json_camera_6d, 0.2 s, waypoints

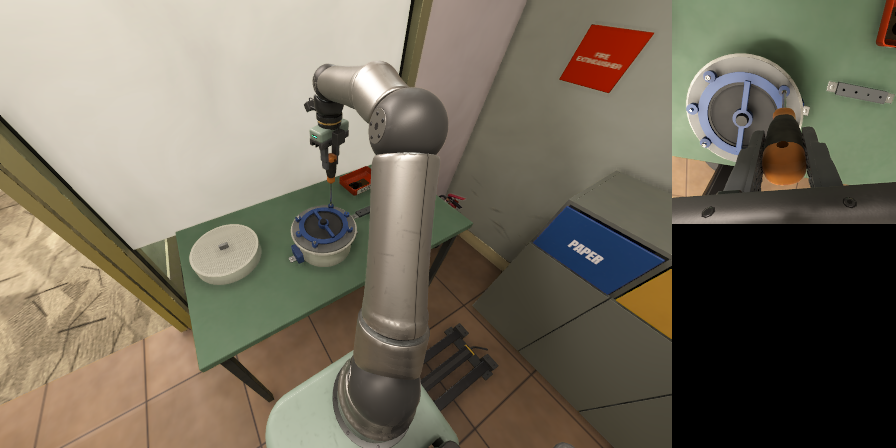R -18 -188 757, 0 68 73, 69 -53 49, 31. Base. Camera 722, 0 -68 -73
{"arm": {"position": [-0.018, -0.188, 0.757], "rotation": [-0.722, -0.505, 0.473, 0.692, -0.528, 0.493], "gripper": 0.031}, "base": [0.000, 0.000, 0.000]}

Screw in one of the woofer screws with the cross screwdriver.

{"arm": {"position": [-0.018, -0.187, 0.759], "rotation": [-0.271, -0.703, 0.658, 0.963, -0.199, 0.184], "gripper": 0.022}, "base": [0.000, 0.000, 0.000]}
